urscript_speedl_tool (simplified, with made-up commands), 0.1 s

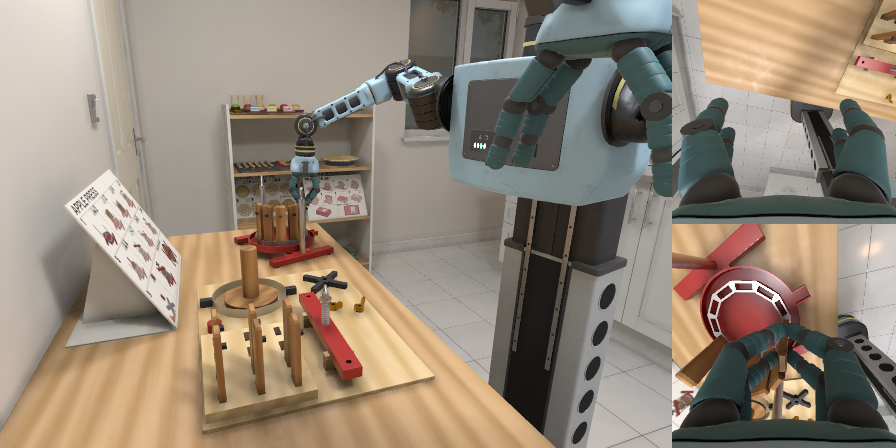R -97 283 1219, -4 100 -1, 99 4 12, 0, tips 19 -5 131, 19 9 130, -19 9 132, -19 -12 132. L 195 45 326, 0 100 0, -51 0 86, 112, tips 19 66 131, 19 -66 131, -19 -66 131, -19 66 131. Base. Camera 1212, 0 28 96, 100 0 0

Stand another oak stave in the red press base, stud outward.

right: speedl(in_tool([0.000, 0.000, 0.000, 0.00, 0.00, 0.00]), a=5)
right: rq_move(223)
right: set_thumb([0.000, -0.072, 0.009])
right: set_index([0.000, 0.071, 0.010])
right: set_middle([0.000, 0.070, 0.010])
right: set_ring([0.000, -0.070, 0.010])
left: speedl(in_tool([0.000, 0.000, 0.000, 0.00, 0.00, 0.00]), a=5)
left: rq_move(0)
left: set_thumb([0.000, 0.000, 0.000])
left: set_index([0.000, 0.000, 0.000])
left: set_middle([0.000, 0.000, 0.000])
left: set_ring([0.000, 0.000, 0.000])
set_base([0.000, 0.000, 0.00])
